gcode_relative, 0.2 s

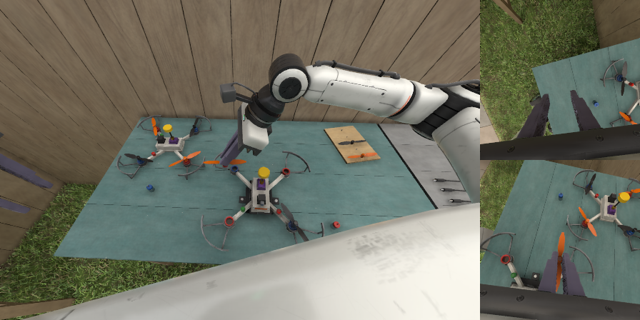R 419 -39 150, 11 47 -88, 98 -21 1, 10. L 380 380 199, 0 0 -100, 92 -38 0, 45. Base. Camera 142 -17 514, 58 -14 -80, -23 -97 0

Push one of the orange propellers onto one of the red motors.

T1 G91 G1 X-55.6 Y7.5 Z2.4 A0.1 B0.0 C9.7 S0.0
